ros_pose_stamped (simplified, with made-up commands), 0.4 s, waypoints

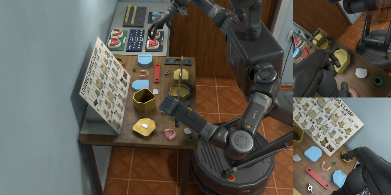R 431 -215 253, 0 0 -100, 100 -1 0, 96, tips 15 -10 123, 23 99 126, 6 104 126, -10 40 66, -21 39 60. L 421 211 74, -2 2 -100, 54 84 0, 24, tips 16 -20 106, 17 -74 107, 6 -43 74, -10 -40 66, -21 -39 60. Base. Camera 698 1188 1219, -9 -71 -70, -99 15 -3
right_pose: {position: {x: 0.4306, y: -0.2155, z: 0.2525}, orientation: {x: -0.709, y: -0.705, z: -0.001, w: 0.001}}
right_gripper: {position: 0.0960}
right_thumb: {thumb_x: 0.0147, thumb_y: -0.0096, thumb_z: 0.1235}
right_index: {index_x: 0.0233, index_y: 0.0992, index_z: 0.1263}
right_middle: {middle_x: 0.0061, middle_y: 0.1036, middle_z: 0.1256}
right_ring: {ring_x: -0.0101, ring_y: 0.0400, ring_z: 0.0660}
right_little: {little_x: -0.0214, little_y: 0.0387, little_z: 0.0597}
left_pose: {position: {x: 0.4208, y: 0.2110, z: 0.0736}, orientation: {x: -0.282, y: -0.959, z: -0.004, w: 0.012}}
left_gripper: {position: 0.0236}
left_thumb: {thumb_x: 0.0164, thumb_y: -0.0201, thumb_z: 0.1063}
left_index: {index_x: 0.0166, index_y: -0.0743, index_z: 0.1072}
left_middle: {middle_x: 0.0063, middle_y: -0.0431, middle_z: 0.0745}
left_ring: {ring_x: -0.0099, ring_y: -0.0403, ring_z: 0.0661}
left_little: {little_x: -0.0209, little_y: -0.0389, little_z: 0.0597}
base: {forward: 0.0000, left: 0.0000, turn_left: 0.000}

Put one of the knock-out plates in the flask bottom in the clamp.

right_pose: {position: {x: 0.4304, y: -0.2151, z: 0.2524}, orientation: {x: -0.709, y: -0.706, z: -0.001, w: 0.001}}
right_thumb: {thumb_x: 0.0146, thumb_y: -0.0100, thumb_z: 0.1243}
right_index: {index_x: 0.0237, index_y: 0.1033, index_z: 0.1256}
right_middle: {middle_x: 0.0061, middle_y: 0.1037, middle_z: 0.1256}
right_ring: {ring_x: -0.0102, ring_y: 0.0399, ring_z: 0.0659}
right_little: {little_x: -0.0206, little_y: 0.0389, little_z: 0.0591}
left_pose: {position: {x: 0.3969, y: 0.2213, z: 0.0292}, orientation: {x: -0.530, y: -0.848, z: -0.008, w: 0.015}}
left_gripper: {position: 0.0239}
left_thumb: {thumb_x: 0.0165, thumb_y: -0.0192, thumb_z: 0.1064}
left_middle: {middle_x: 0.0063, middle_y: -0.0430, middle_z: 0.0745}
left_ring: {ring_x: -0.0101, ring_y: -0.0407, ring_z: 0.0658}
left_little: {little_x: -0.0213, little_y: -0.0389, little_z: 0.0595}
